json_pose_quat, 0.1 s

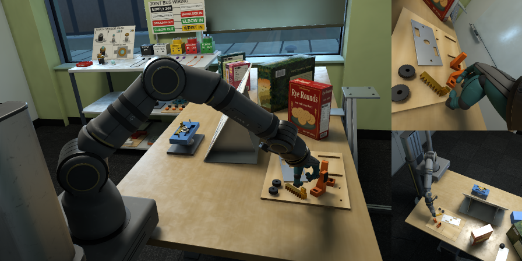R 351 -478 56, 0 0 -100, 72 -70 0, 13, tips 14 21 90, 15 55 91, 5 36 62. Base. Camera -435 -441 586, 86 30 -41, 29 -95 -9
{"arm": {"position": [0.351, -0.478, 0.056], "rotation": [0.000, 0.922, 0.388, 0.001], "gripper": 0.013, "thumb": [0.014, 0.021, 0.090], "index": [0.015, 0.055, 0.091], "middle": [0.005, 0.036, 0.062]}, "base": [0.000, 0.000, 0.000]}

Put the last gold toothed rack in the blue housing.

{"arm": {"position": [0.351, -0.478, 0.054], "gripper": 0.012, "thumb": [0.014, 0.022, 0.090], "index": [0.015, 0.057, 0.091]}}
